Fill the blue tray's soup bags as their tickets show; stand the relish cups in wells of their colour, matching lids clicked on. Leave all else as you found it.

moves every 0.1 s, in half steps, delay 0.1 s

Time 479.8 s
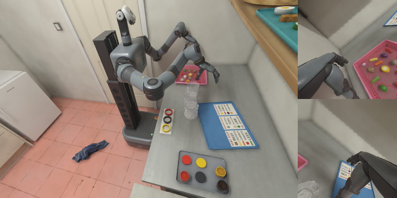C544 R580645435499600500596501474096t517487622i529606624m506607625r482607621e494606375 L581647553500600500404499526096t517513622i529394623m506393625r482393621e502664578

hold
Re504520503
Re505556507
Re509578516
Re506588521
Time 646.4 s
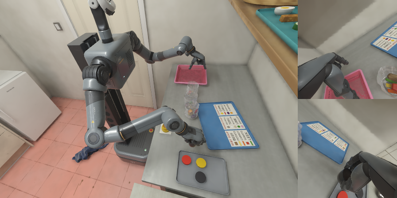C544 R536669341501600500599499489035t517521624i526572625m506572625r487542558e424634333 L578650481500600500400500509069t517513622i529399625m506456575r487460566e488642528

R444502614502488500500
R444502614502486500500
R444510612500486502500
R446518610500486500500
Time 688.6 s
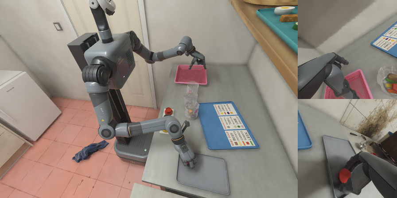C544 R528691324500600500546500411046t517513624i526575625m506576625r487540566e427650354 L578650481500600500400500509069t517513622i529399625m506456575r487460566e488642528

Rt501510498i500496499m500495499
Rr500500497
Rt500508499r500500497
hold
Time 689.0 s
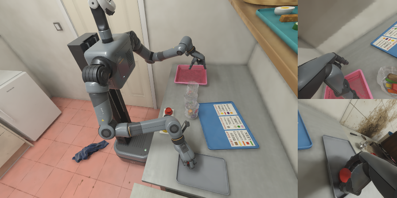C544 R528691324500600500546500411044t517516623i526576624m506576625r487540563e427650354 L578650481500600500400500509069t517513622i529399625m506456575r487460566e488642528

Rr500500497
hold
hold
R500478500r500501498
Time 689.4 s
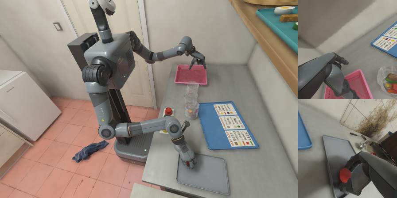C544 R528691324500600500546500411044t517516623i526576624m506576625r487540560e427650354 L578650481500600500400500509069t517513622i529399625m506456575r487460566e488642528

R499452504e502494488
R497432518e502494488
R494426535500496500500r500501499
R490444557500482500500
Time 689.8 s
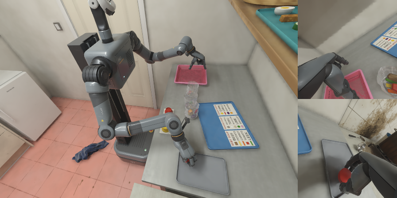C544 R528683326500600500546500411044t517516623i526576624m506576625r487541558e427649352 L578650481500600500400500509069t517513622i529399625m506456575r487460566e488642528

R486472579500468500500
R480490600500462500500
R478496614502460500500e464502508
R479498622502460500500e468500507
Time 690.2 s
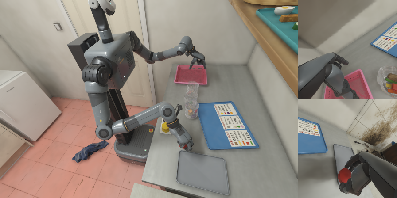C544 R526675339500600499559499420044t517516623i526576624m506576625r487542557e422650354 L579650481500600500400500509069t517513622i529399625m506456575r487460566e488642528

R478498624500460500500e476502508
R478500624500460500500e484502509
R479500622502460500500e490504508
R479498622502460500500e498504510
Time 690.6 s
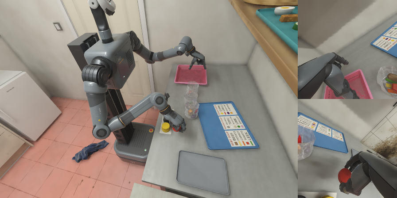C544 R520674369500600499583499444044t517516623i526576624m506576625r487542557e417650355 L578650481500600500400500509069t517513622i529399625m506456575r487460566e488642528

R479498620502460500500e506506511
R480498612502464500500e512506510
R483498599500468500500
R487500573500476500500
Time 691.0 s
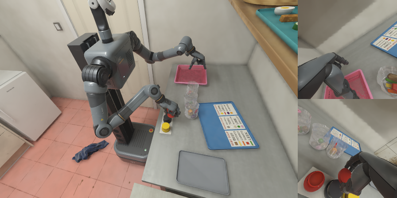C544 R515674394500600500595500470044t517516623i526576624m506576625r487542557e418651357 L578650481500600500400500509069t517513622i529399625m506456575r487460566e488642528

R492500547502484500500
R496500524502492500500
R499500508
hold
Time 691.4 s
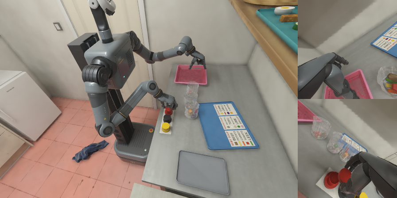C544 R513674406501600500598499482044t517516623i526576624m506576625r487542557e420652359 L578650481500600500400500509069t517513622i529399625m506456575r487460566e488642528

hold
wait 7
Rt502508500r500501499
hold
hold
